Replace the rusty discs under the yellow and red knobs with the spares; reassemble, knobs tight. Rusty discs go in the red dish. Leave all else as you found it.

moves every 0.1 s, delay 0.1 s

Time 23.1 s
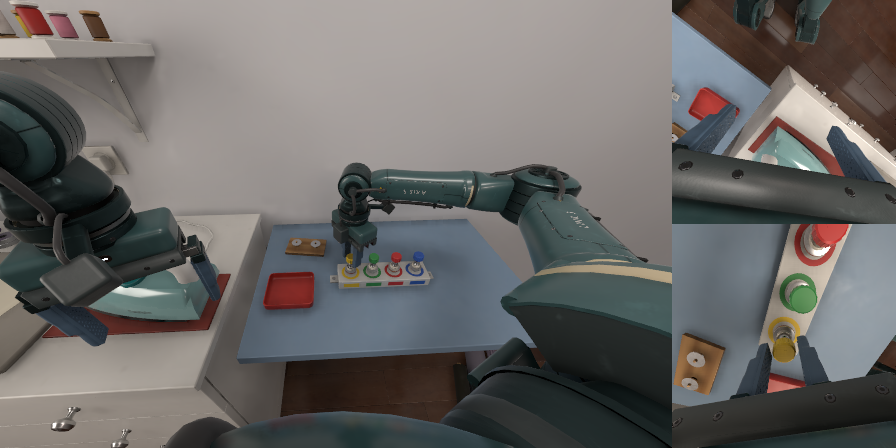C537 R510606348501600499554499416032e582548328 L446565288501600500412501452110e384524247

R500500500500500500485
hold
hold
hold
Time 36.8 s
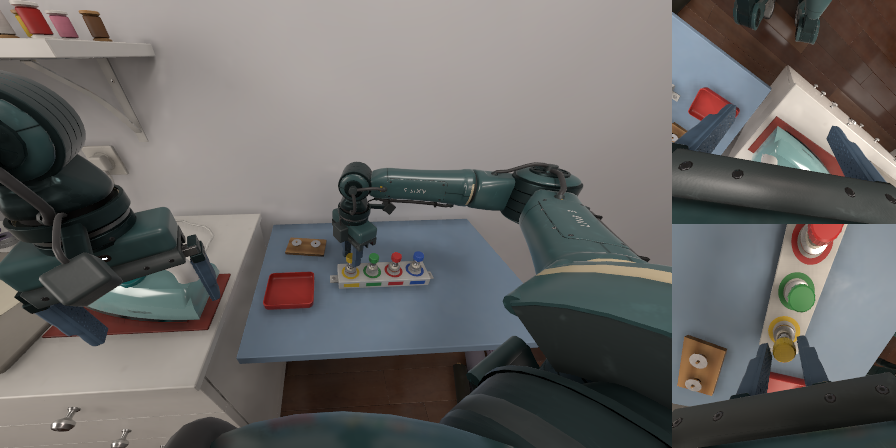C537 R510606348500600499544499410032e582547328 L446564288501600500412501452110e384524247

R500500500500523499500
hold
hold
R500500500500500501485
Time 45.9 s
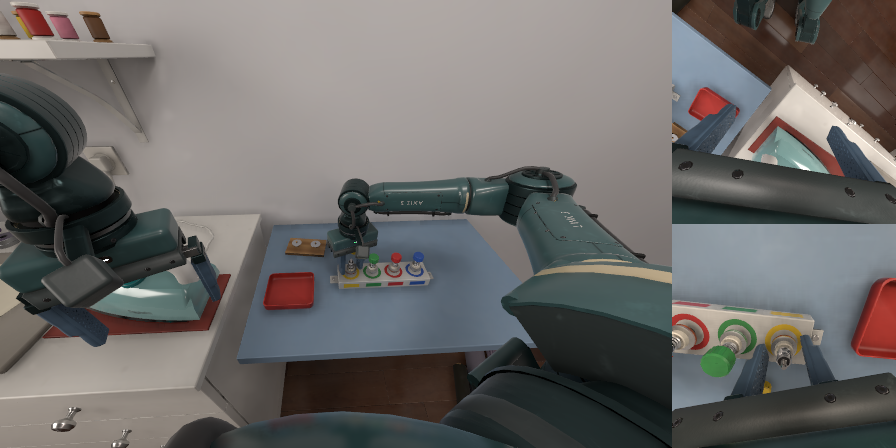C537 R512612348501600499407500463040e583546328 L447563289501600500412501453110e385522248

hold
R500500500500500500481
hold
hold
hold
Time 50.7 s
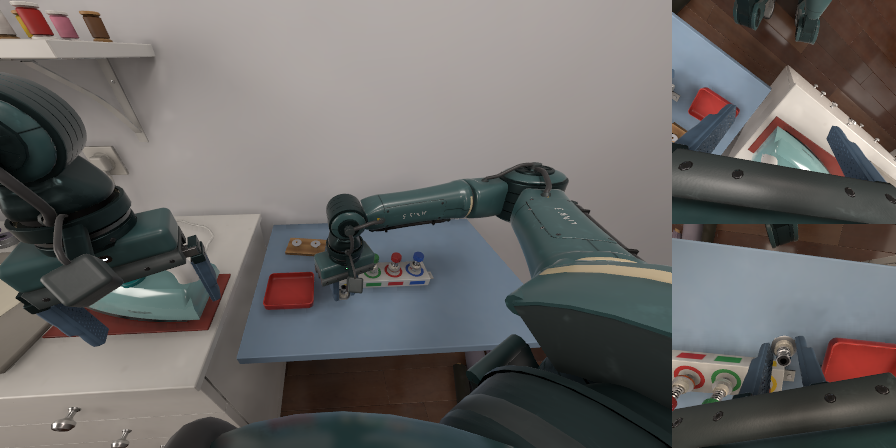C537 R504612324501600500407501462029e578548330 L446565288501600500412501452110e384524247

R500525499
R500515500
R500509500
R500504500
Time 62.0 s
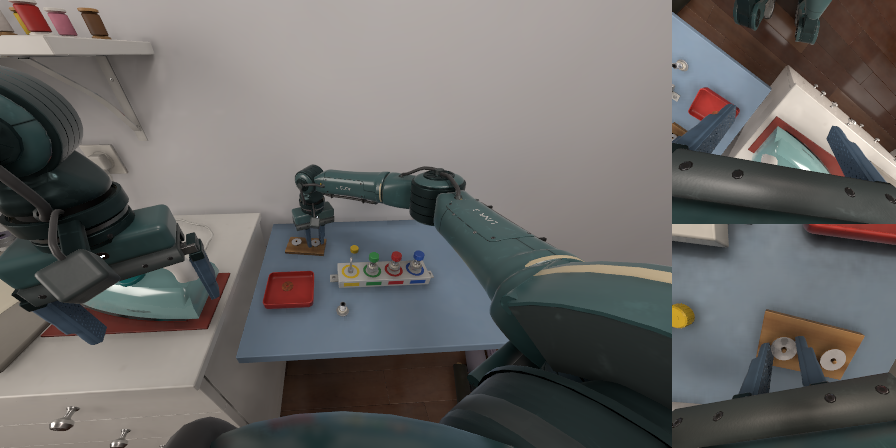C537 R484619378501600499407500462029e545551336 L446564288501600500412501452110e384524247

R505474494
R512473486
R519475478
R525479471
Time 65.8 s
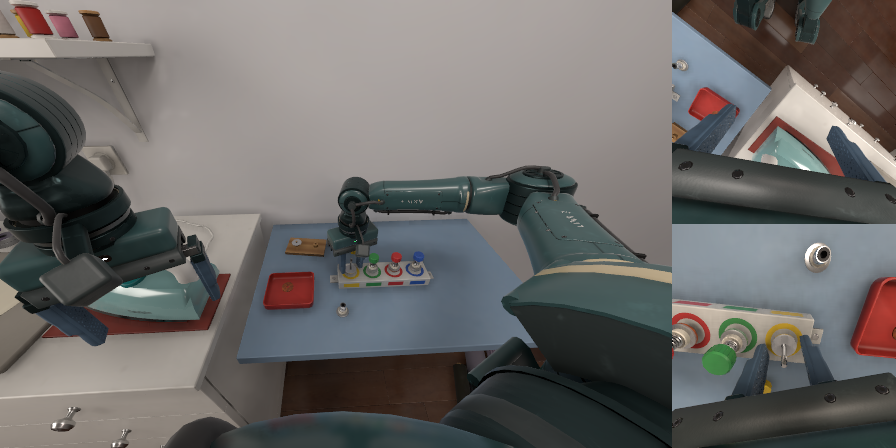C537 R510612348501600500407500462039e581548328 L446565288501600500412501452110e384524247

R499465499
R499470496e499486501
R498483489
R495496479
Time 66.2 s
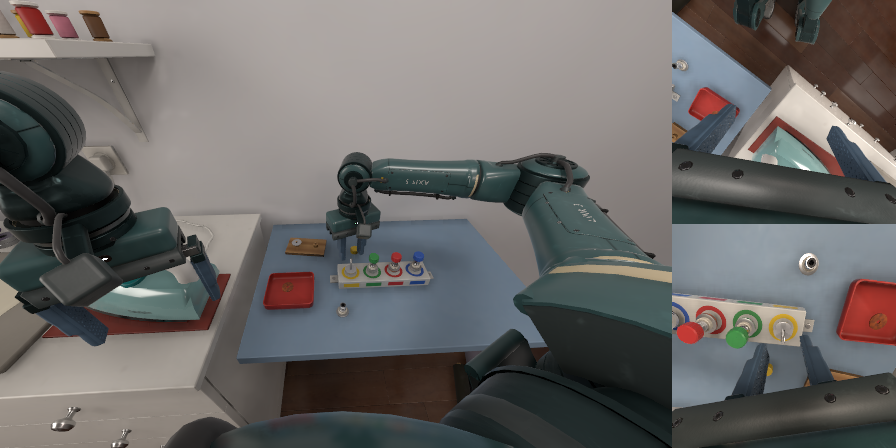C537 R510599347501600500407500462039e582543328 L446565288501600500412501452110e384524247

R492508468
R491516461
R491523460
R491528463
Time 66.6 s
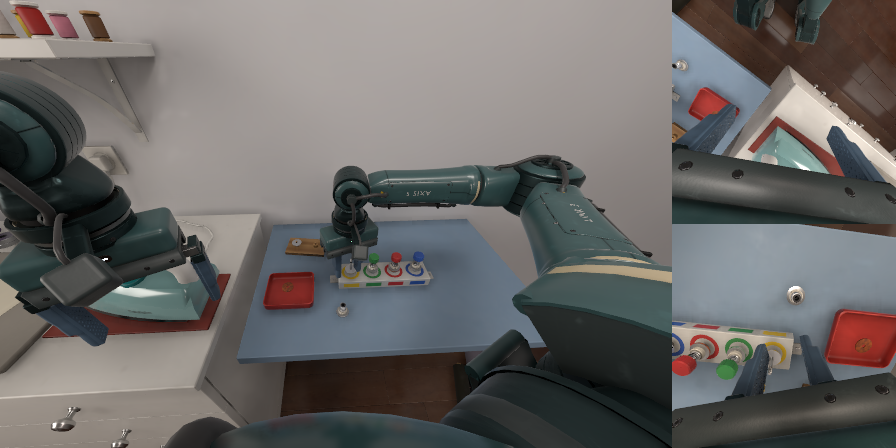C537 R507603333501600500407501462039e581544329 L446565288501600500412501452110e384524247

R493527473
R497523485
R499515494
R500507498
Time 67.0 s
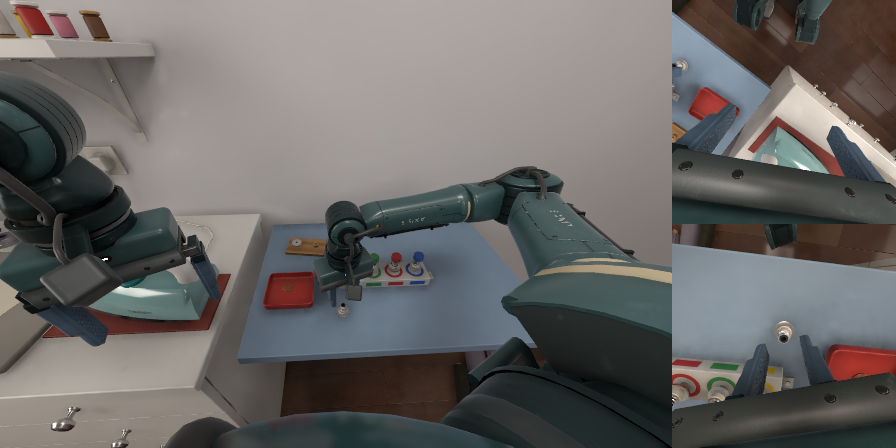C537 R504614323501600500407501462039e578549330 L446565288501600500412501452110e384524247

hold
hold
R500507500
R500514501
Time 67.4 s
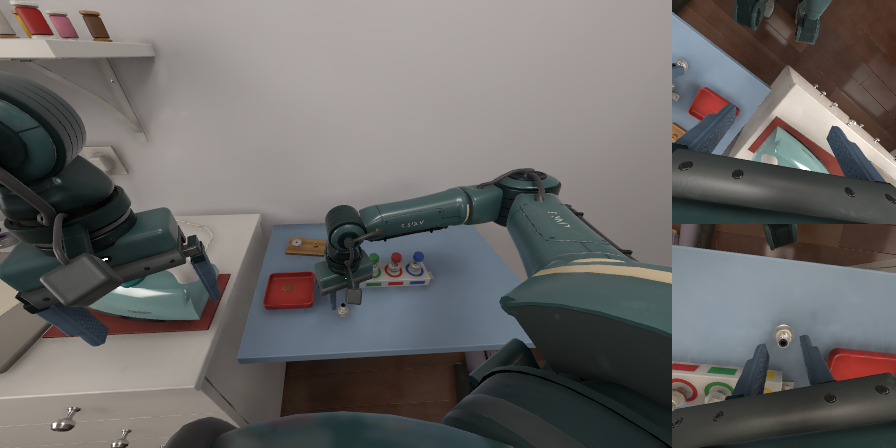C537 R504615323501600500407500462039e578549330 L446565288501600500412501452110e384524247

R500519500
R500520500
R500516500
R500510500
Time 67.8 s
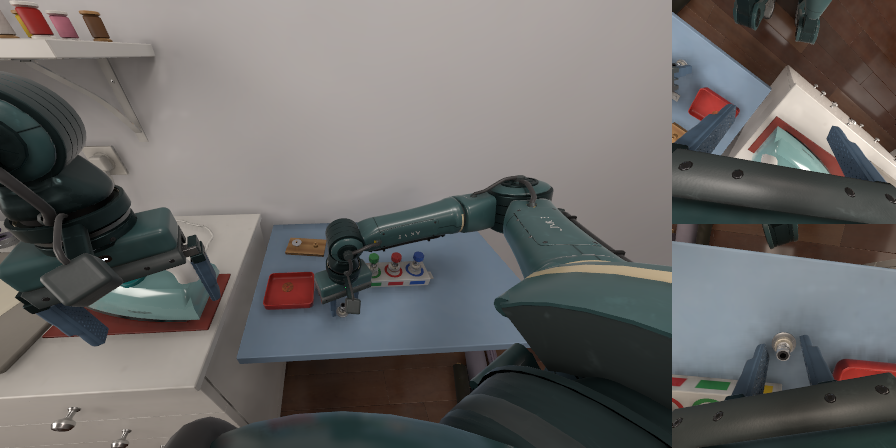C537 R504623323501600499407501462039e577552330 L446565288501600500412501452110e384524247

hold
hold
R500501500500500500482
hold
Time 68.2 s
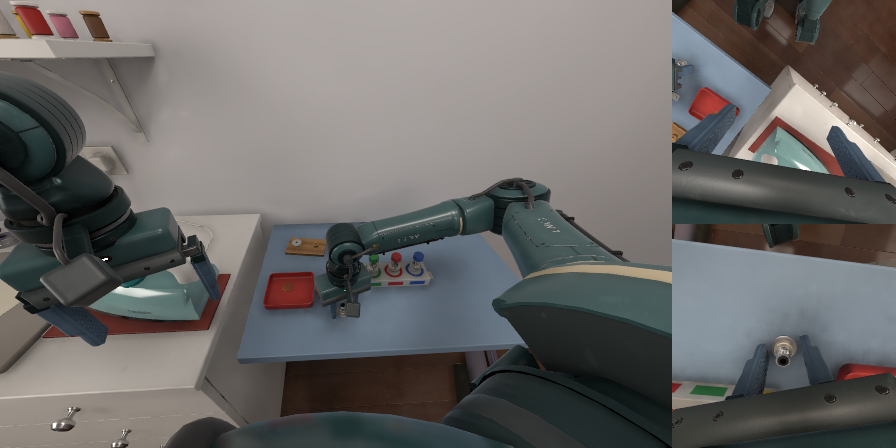C537 R504624323501600500407500462038e577554330 L446565288501600500412501452110e384524247

hold
hold
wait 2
R501494501
R501487501
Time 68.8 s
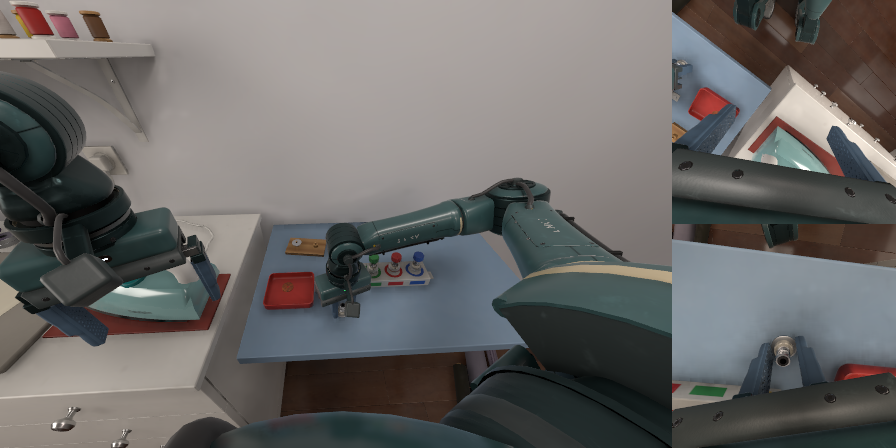C537 R504624323500600500407500462029e577554330 L446565288501600500412501452110e384524247

R500476500
R500469501
R502466509e505481500
R504467518
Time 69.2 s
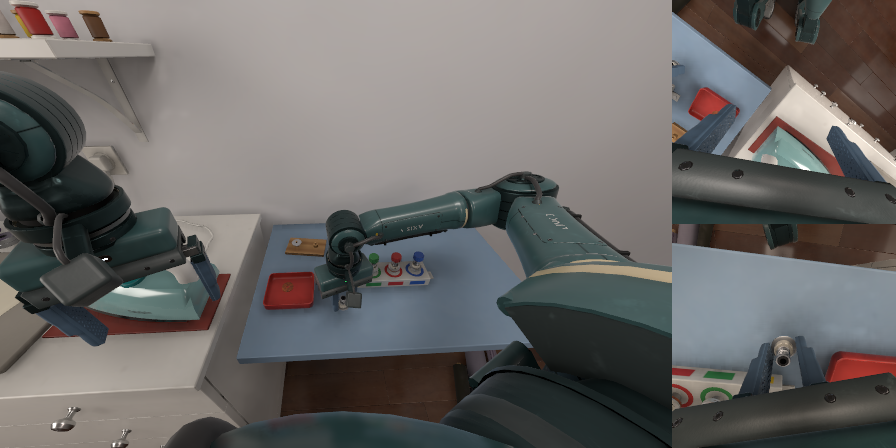C537 R504615323501600500407500462029e578550330 L446565288501600500412501452110e384524247

R507470529
R508474536
R509479539
R509485537
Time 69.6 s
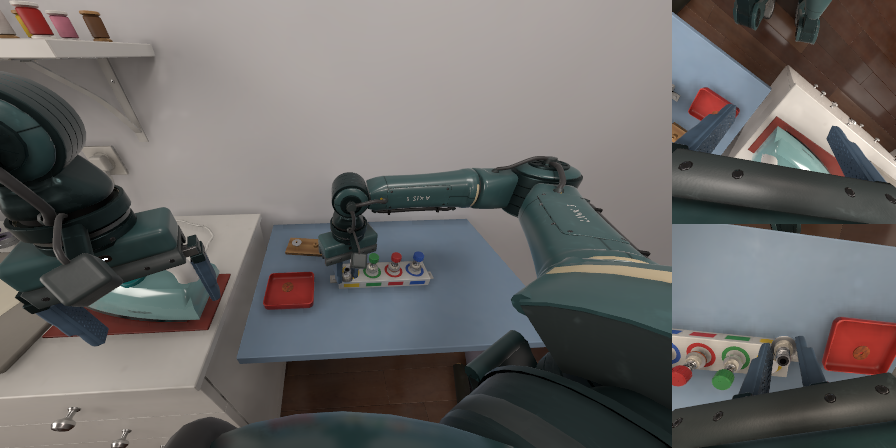C537 R507603334501600499407500462029e581544329 L446565288501600500412501452110e384524247

R507494530
R505503521
R502510511
R501513504
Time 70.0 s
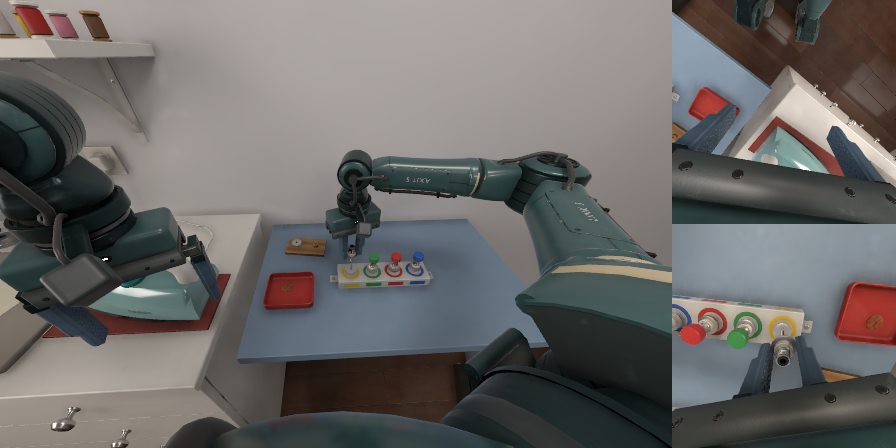C537 R510600347501600499407500462029e582543328 L446565288501600500412501452110e384524247

R500509500
hold
hold
R500502500
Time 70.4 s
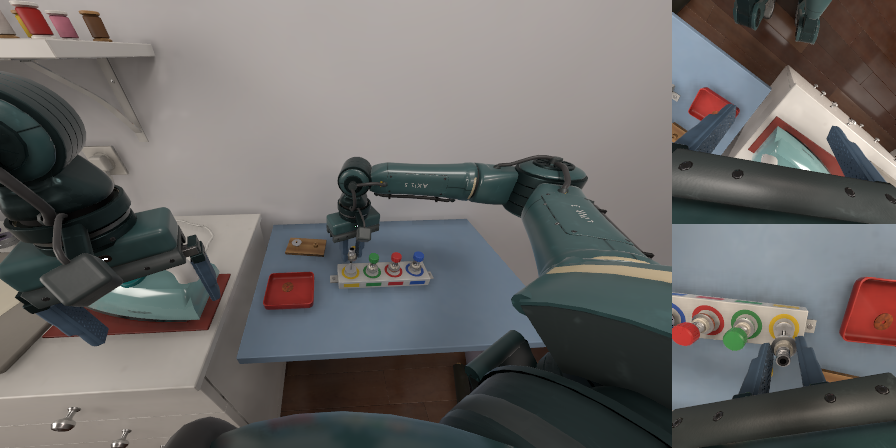C537 R510603348501600500407500462029e582544328 L446565288501600500412501452110e384524247

R500503500
R500504500
R500504500
R500506500
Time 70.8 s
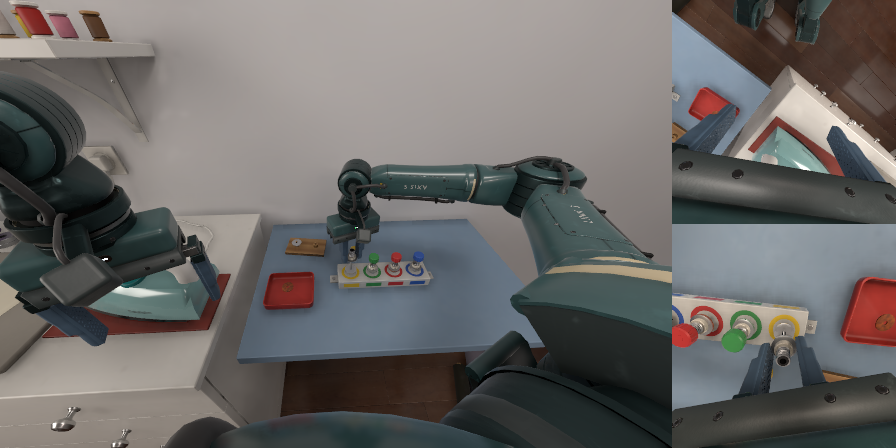C537 R510604348501600500407501462029e582544328 L446565288501600500412501452110e384524247

R500507500
R500510500
R500512500
R500514500
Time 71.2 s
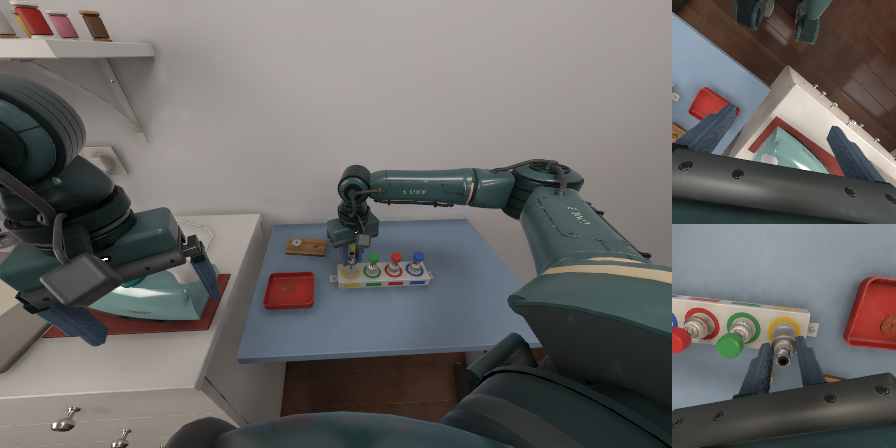C537 R510608348501600500407500462029e582545328 L446565288501600500412501452110e384524247

R500514500
R500512500
R500509500
R500505500
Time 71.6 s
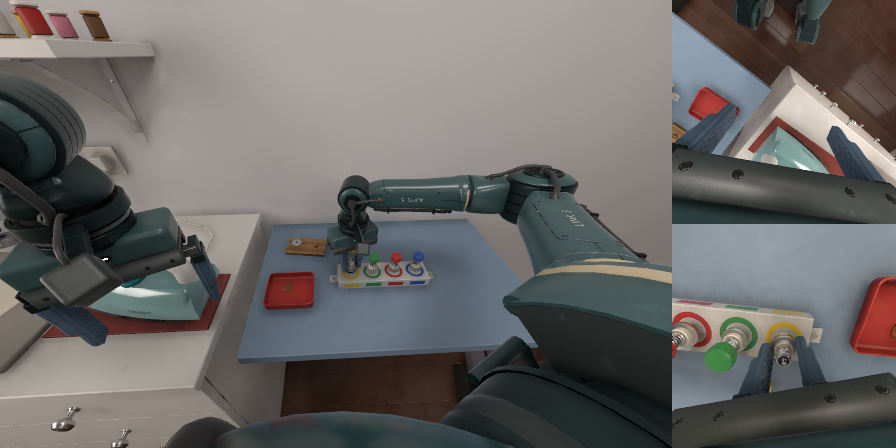C537 R510613348501600500407500462029e581547328 L446565288501600500412501452110e384524247

hold
hold
R500500500500500500510
hold
hold
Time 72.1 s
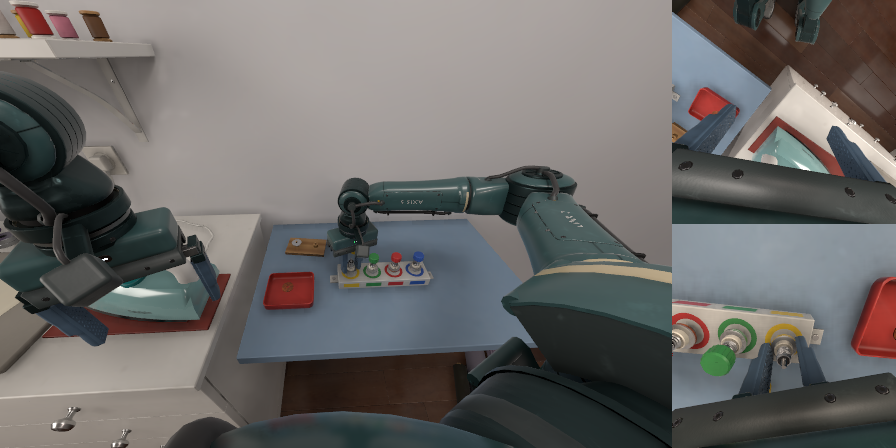C537 R510614348501600500407500462029e581548328 L446565288501600500412501452110e384524247

hold
R500496500
R500488500
R500477500
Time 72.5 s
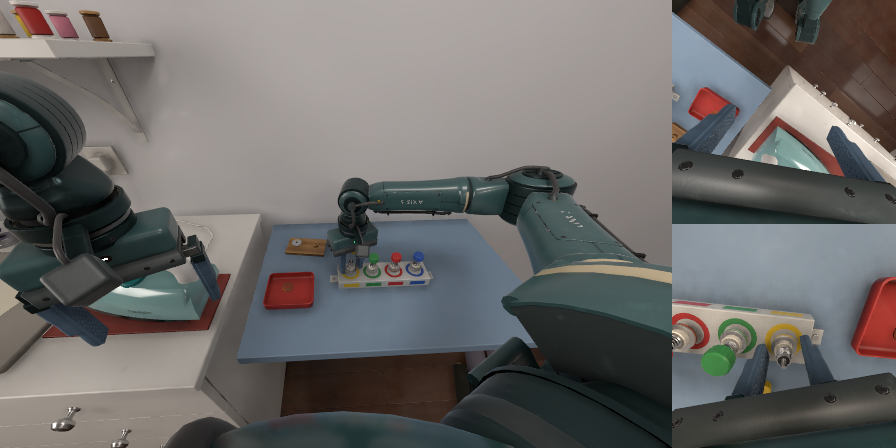C537 R510614348501600500407500462039e581548328 L446565288501600500412501452110e384524247

R500468500
R500468503
R501475507
R503489517
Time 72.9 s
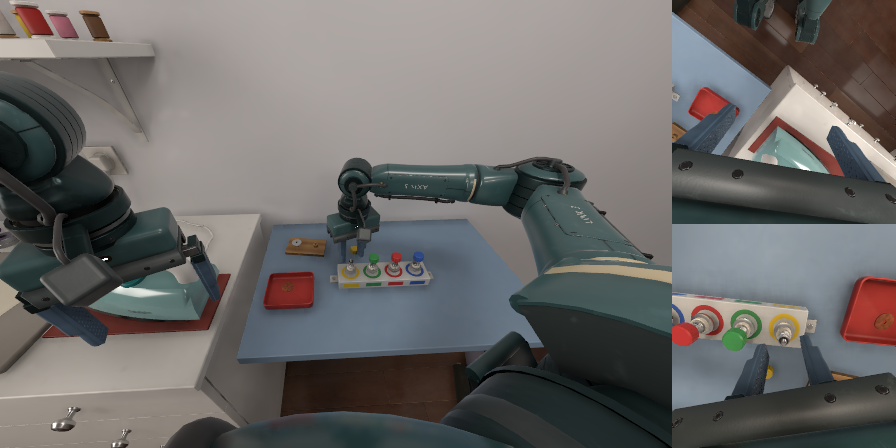C537 R510602348500600500407500462039e582544328 L446565288501600500412501452110e384524247

R505502530e494497503
R507513539
R508520543
R508527540
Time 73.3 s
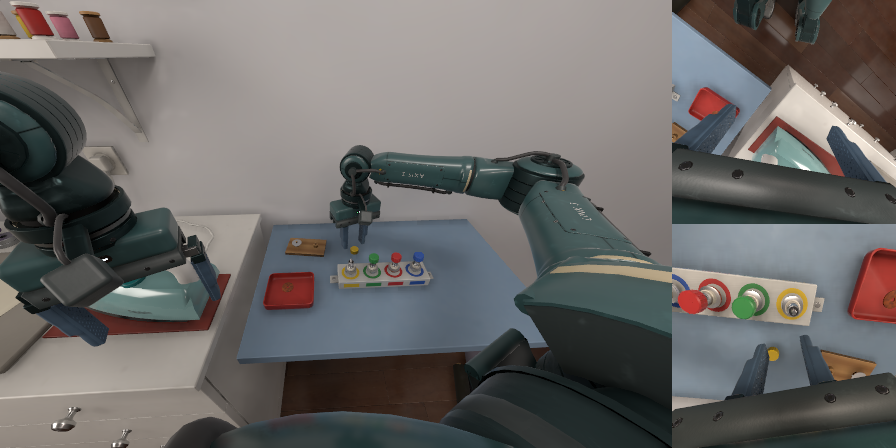C537 R512601359501600499407500462039e580543329 L446565288501600500412501452110e384524247

R506531534500500500500
R504530523
R502526511
R501517503
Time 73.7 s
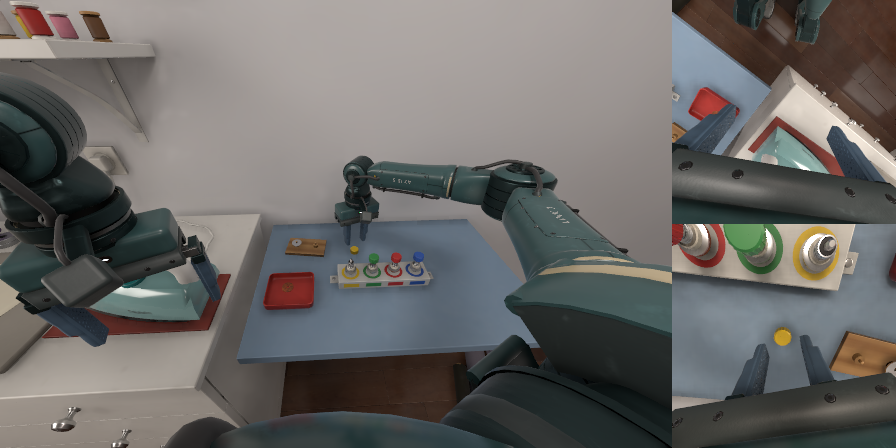C537 R515613373501600498407500462039e575548331 L446565288501600500412501452110e384524247

R500508499
hold
hold
R500500500
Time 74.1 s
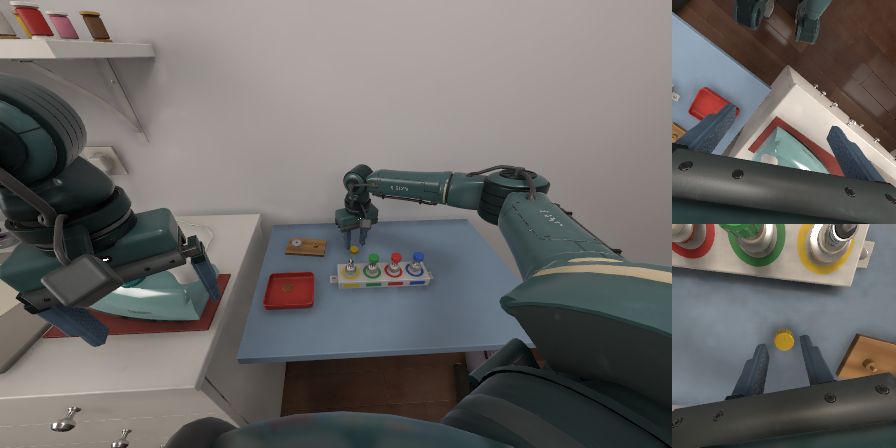C537 R515618374501600499407500462039e574549331 L446565288501600500412501452110e384524247

R500503500
R500507500
R500511500
R500513500
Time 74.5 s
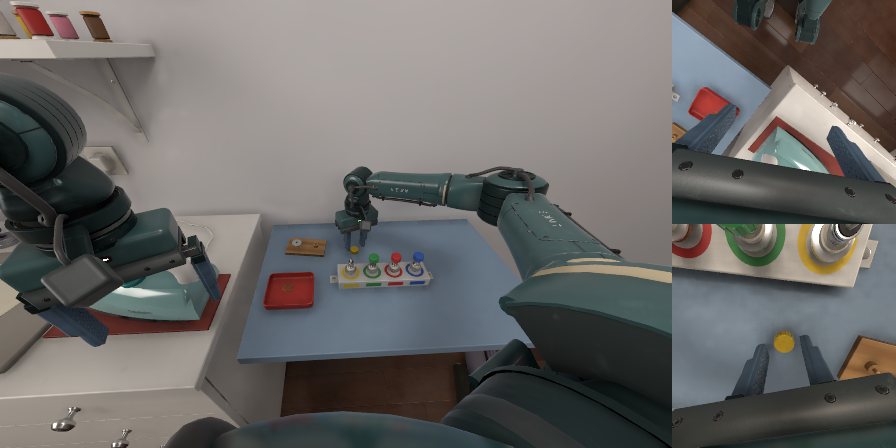C537 R515620374501600499407500462039e574550331 L446565288501600500412501452110e384524247

R500512501
R500508501
R500505500
hold
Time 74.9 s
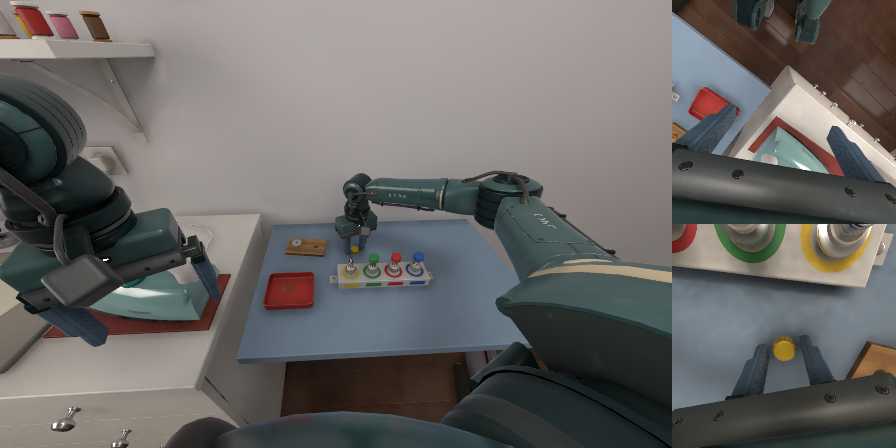C537 R515624374501600499407500462039e573552331 L446565288501600500412501452110e384524247

hold
R500499500500500500478
hold
hold
